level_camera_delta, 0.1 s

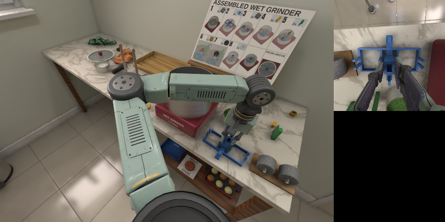R 250 499 319, -1 100 0, -74 -1 67, 24. Base. Camera 1347, 0 73 69, 100 0 0

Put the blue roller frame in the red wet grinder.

R500493500500500500477 B500500500
